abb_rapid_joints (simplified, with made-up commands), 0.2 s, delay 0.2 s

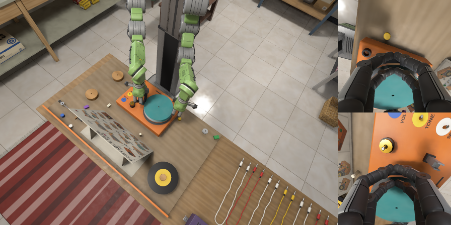R joints -42 26 36 39 144 115 -15, 500 197 133, 6 10 -99, -94 -32 -9, 0, tips 19 -8 146, 18 5 146, -18 7 145, -18 -7 146. L joints 35 -14 51 77 130 144 -69, 422 407 131, 11 -6 -99, 93 36 9, 0, tips 18 5 146, 18 -8 146, -18 -7 145, -18 6 145. Torso joints 835. Base. Camera 876 588 1114, -39 -20 -90, -61 78 10
T_ROB_R: MoveAbsJ [-42.5,25.9,35.7,39.2,143.5,115.4,-14.6], v10, fine, tool0;
T_ROB_R: g_MoveTo 0.0;
T_ROB_R: Set_thumb [18.7,-7.7,146.0];
T_ROB_R: Set_index [18.4,5.3,146.2];
T_ROB_R: Set_middle [-18.4,6.6,145.5];
T_ROB_R: Set_ring [-18.4,-6.5,145.7];
T_ROB_L: MoveAbsJ [35.4,-13.9,51.3,77.4,129.6,144.3,-69.0], v10, fine, tool0;
T_ROB_L: g_MoveTo 0.0;
T_ROB_L: Set_thumb [18.4,4.8,146.2];
T_ROB_L: Set_index [18.4,-8.1,146.1];
T_ROB_L: Set_middle [-18.4,-7.2,144.8];
T_ROB_L: Set_ring [-18.4,5.7,145.2];
Set_torso [835.3];
Set_base [0.0,0.0,0.0];

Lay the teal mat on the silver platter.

T_ROB_R: MoveAbsJ [-42.6,26.2,34.6,39.2,144.4,114.2,-13.8], v30, fine, tool0;
T_ROB_R: Set_thumb [18.7,-5.4,145.2];
T_ROB_R: Set_index [18.4,2.1,144.5];
T_ROB_R: Set_middle [-18.4,3.4,144.0];
T_ROB_R: Set_ring [-18.4,-3.3,144.5];
T_ROB_L: MoveAbsJ [35.4,-13.6,50.0,77.8,130.9,143.0,-67.9], v30, fine, tool0;
T_ROB_L: Set_thumb [18.4,2.5,144.4];
T_ROB_L: Set_index [18.4,-4.9,145.1];
T_ROB_L: Set_middle [-18.4,-5.4,144.7];
T_ROB_L: Set_ring [-18.4,3.3,144.0];
Set_base [0.0,0.1,0.0];
